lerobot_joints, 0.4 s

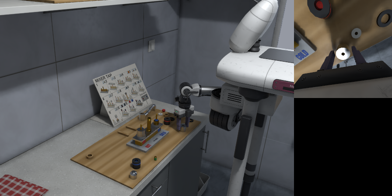R joints 102 89 -89 136 -90 92 53, 517 -190 36, 0 0 -100, -34 -94 0, 54. Torso joints 597. Base. Camera -73 1123 801, 50 -78 -39, -84 -55 3
{"j1.pos": 102.2, "j2.pos": 88.8, "j3.pos": -89.1, "j4.pos": 135.8, "j5.pos": -90.1, "j6.pos": 91.7, "j7.pos": 53.3, "grip.pos": 49, "t1.pos": 596.9, "forward.pos": 0.0, "left.pos": 0.0, "turn_left.pos": 0.0}

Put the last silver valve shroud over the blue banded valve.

{"j1.pos": 102.2, "j2.pos": 88.8, "j3.pos": -89.3, "j4.pos": 135.8, "j5.pos": -90.2, "j6.pos": 91.6, "j7.pos": 53.3, "grip.pos": 14, "t1.pos": 596.9, "forward.pos": 0.0, "left.pos": 0.0, "turn_left.pos": 0.0}
